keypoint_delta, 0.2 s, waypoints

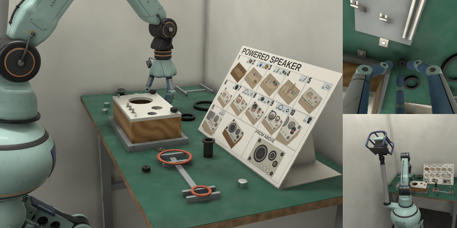R -28 427 1421, 0 100 0, 100 0 9, 36, tips 0 -26 146, 22 13 146, -22 13 146. Base. Camera 481, 0 32 95, 100 0 0

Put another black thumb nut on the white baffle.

R502501501503499499494499499t500500500i500500500m501501500 B502500500
